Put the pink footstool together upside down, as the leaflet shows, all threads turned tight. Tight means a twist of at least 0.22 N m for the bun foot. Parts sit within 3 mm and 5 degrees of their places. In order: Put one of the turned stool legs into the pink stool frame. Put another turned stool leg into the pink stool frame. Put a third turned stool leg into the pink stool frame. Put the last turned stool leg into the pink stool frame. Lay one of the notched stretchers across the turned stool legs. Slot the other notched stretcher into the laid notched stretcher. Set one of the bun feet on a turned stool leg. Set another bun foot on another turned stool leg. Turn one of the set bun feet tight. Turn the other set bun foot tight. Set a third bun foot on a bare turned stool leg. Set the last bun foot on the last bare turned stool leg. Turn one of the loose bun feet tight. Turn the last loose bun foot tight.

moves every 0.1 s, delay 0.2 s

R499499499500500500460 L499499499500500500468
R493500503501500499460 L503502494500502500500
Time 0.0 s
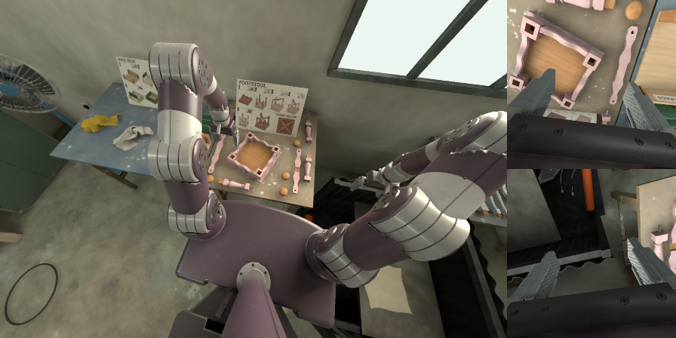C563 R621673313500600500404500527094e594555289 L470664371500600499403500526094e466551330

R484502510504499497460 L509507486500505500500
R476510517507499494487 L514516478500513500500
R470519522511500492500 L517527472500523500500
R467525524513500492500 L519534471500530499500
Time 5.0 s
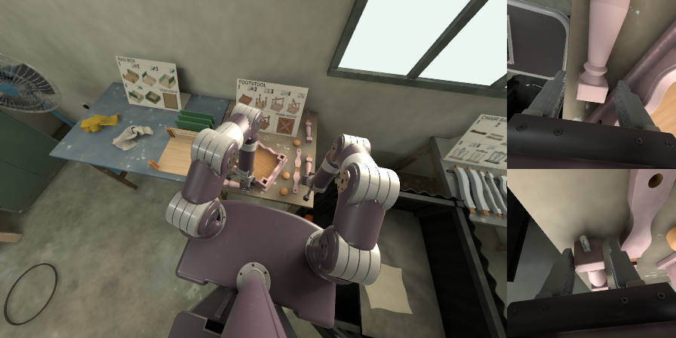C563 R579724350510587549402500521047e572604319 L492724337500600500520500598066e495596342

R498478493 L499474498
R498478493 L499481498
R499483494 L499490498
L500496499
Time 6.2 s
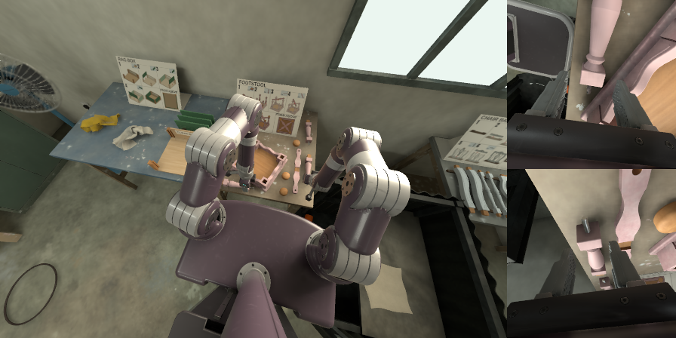C563 R579718348510586549402500521047e573600319 L492719337499600499520501598062e495593342

R500511502 L499512499
R499505501
R499501500 L500501499
hold
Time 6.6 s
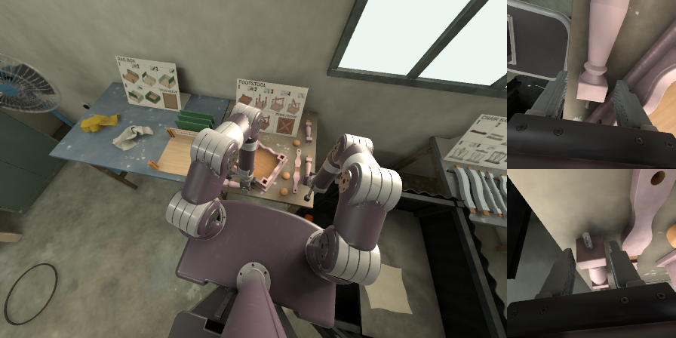C563 R579725350510586549402500520047e573606319 L492726337499600499520501598062e495599342

R500499499500500500460 L500501499500500500460
R500499499500500500460 L500501499500500500460
R500499500500500500464 L499501499499500500460
L498500497499500500464
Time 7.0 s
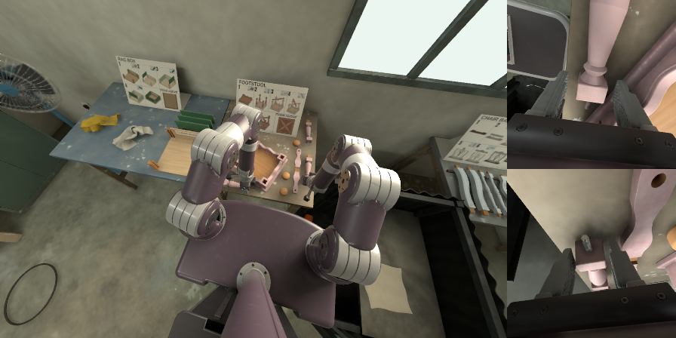C563 R579725350510586549402500520035e573606320 L492726337500600500520500598048e495599343

hold
hold
hold
hold
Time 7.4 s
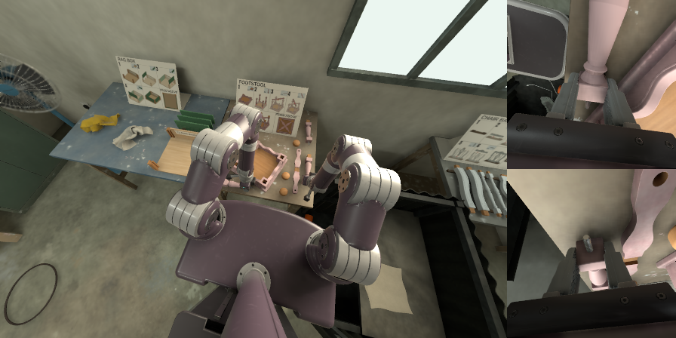C563 R579725350510586550402500520035e573606319 L492726337500600500520500598035e494599343

R499489499 L499493497498501497500
R499478499 L498485496496502493500
R500466500 L497479496495503489500
R500460499 L495477494495503487500
R499463499 L494473493494504485500
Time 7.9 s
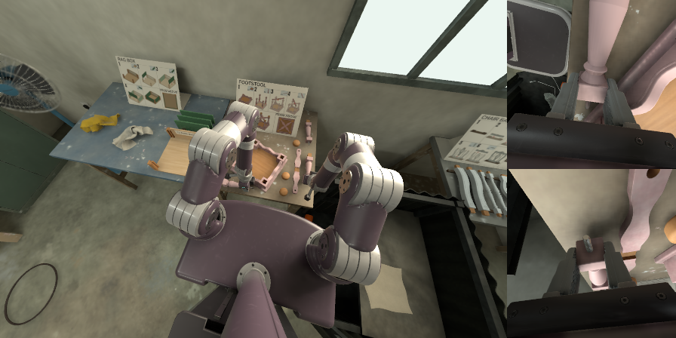C563 R579719350510586549402500520035e572598318 L491722336507600496522502597035e488594345

R499472500 L493469491492504483500
R500485500 L491464489490505480500
L490459488490505478500
R500498500 L489456486489506477500
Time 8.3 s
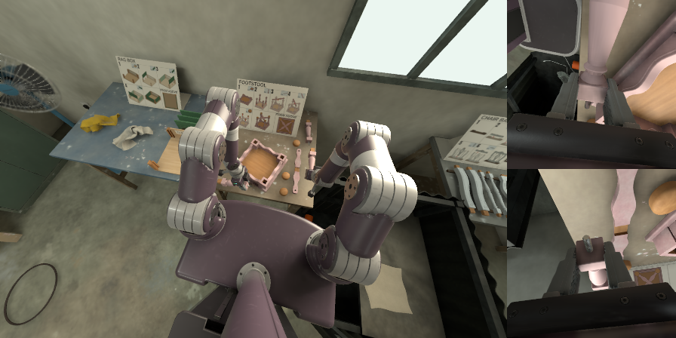C563 R579706350510586549402500520035e572586316 L490710333529595485529506596035e471585352

L488455485489506476500
L487455484489506476500
L487455485489506476500
L487455486488507476500
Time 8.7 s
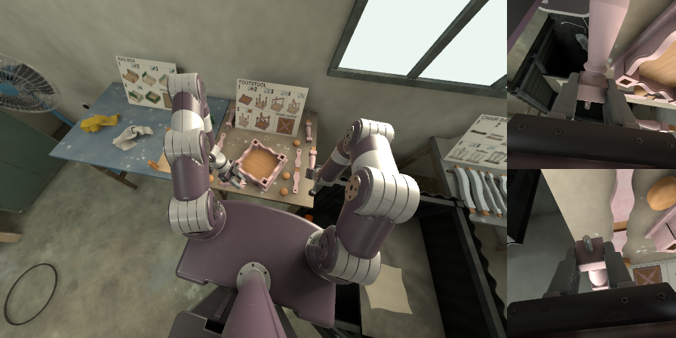C563 R579705350510587549402500520035e572586316 L485691328557576469539509592035e449577349

L487455487488507476500
L487457487489507476500
L487458488489506476500
L488461489489506476500
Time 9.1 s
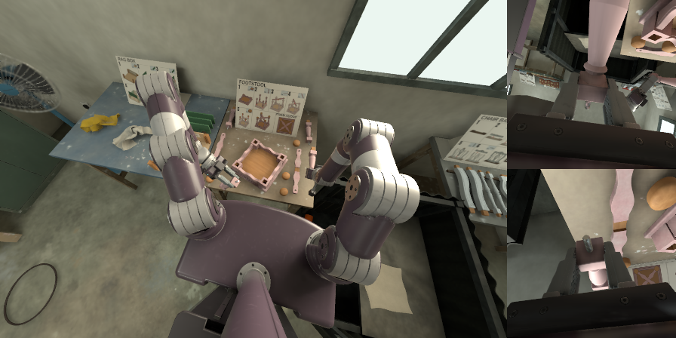C563 R579705350510587549402500520035e572586316 L480672323575547453550508586035e436576346

L490466490489506476500
L494475493491505479500
L497484496493504483500
L499492498496502490500
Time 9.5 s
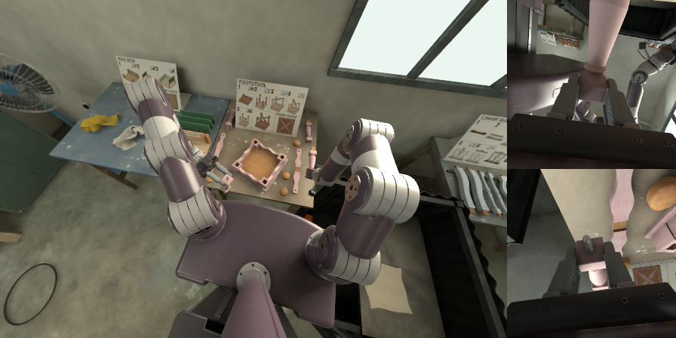C563 R579705350510587549402500520035e572586316 L475657319580512441559503581035e430583346

hold
hold
hold
hold
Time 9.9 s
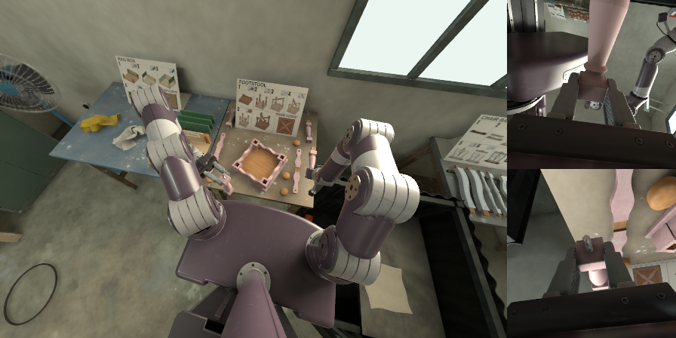C563 R579705350510587549402500521035e572586316 L474654318579499439561500579035e430586347

L501499498
R501499499 L502499498
hold
hold
hold
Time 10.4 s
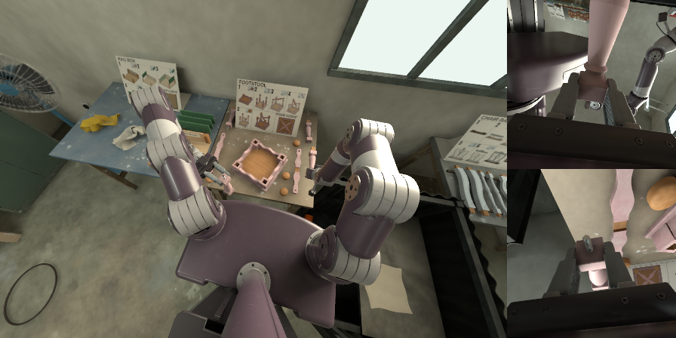C563 R580705350510587549402500521035e572586316 L474654318579499439561500579035e430586347

B503502501
B513508504
L500499500 B526517508
B538524511
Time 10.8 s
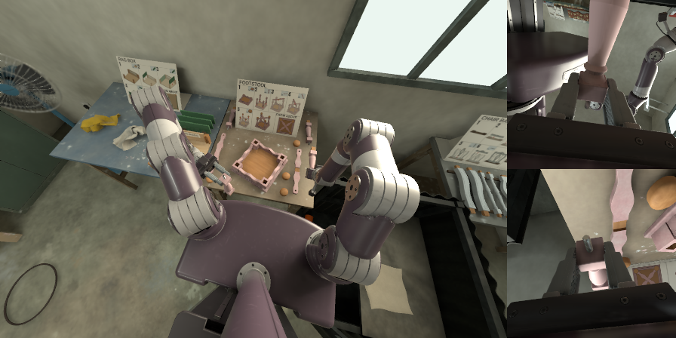C563 R579705351510586550402499520035e572586318 L474654319579500439561499579035e430586349

B545528513
R499501503 B546530514
B543528513
B535522511
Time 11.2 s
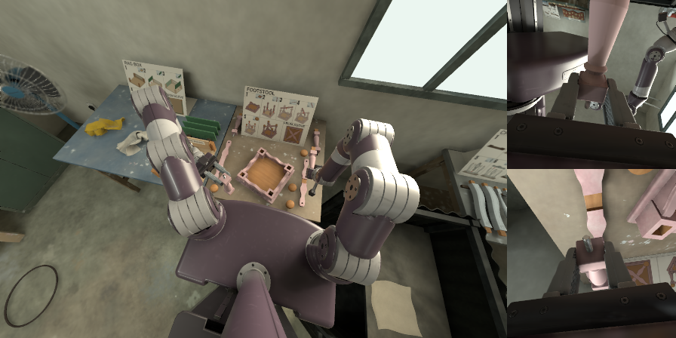C563 R580706349510587549402500520035e572586315 L474654318579499439561500579035e430586346

B523514507
hold
hold
hold
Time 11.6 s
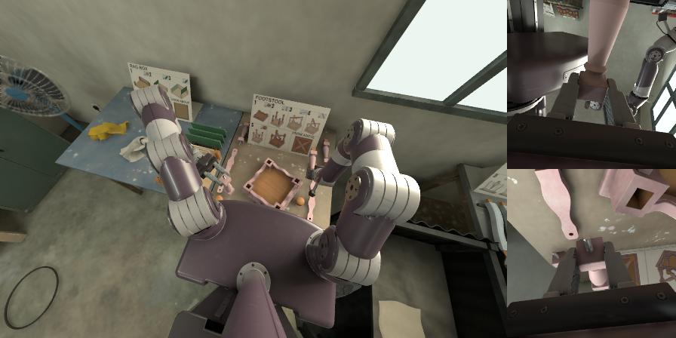C564 R580706348510587549402500521035e574586313 L475654317579499439561500579035e431586344

hold
hold
hold
hold
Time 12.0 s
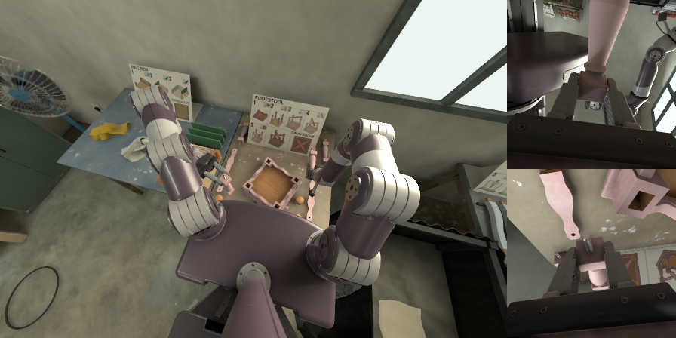C563 R580705350510587549402500520035e572586316 L474654318579500439561500579035e430586347

hold
R500497497500501501500 L502498499
R496491496498505506500 L505495507
R491484494497510511500 L509494517
